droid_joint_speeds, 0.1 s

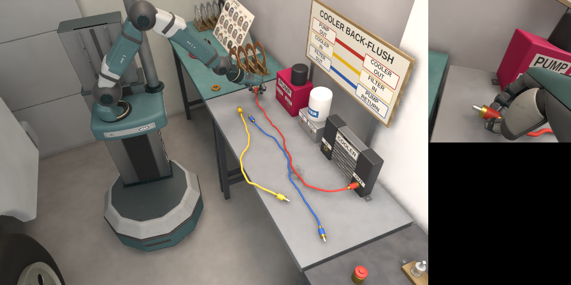R joints -89 32 109 -8 29, 37 617 805, -29 22 -93, 39 91 9, 12, tips 15 31 124, 21 58 126, 4 57 125. Torso joints 482. Base. Camera 1187 276 1696, -70 7 -71, 20 98 -10

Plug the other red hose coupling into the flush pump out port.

[0.08, -0.19, 0.07, 0.36, 0.50, 1.00, 0.000, 0.000, 0.000, 0.000, 0.000, 0.000, 0.000, 0.000, 0.000, 0.000, 0.000, 0.000, 0.00]
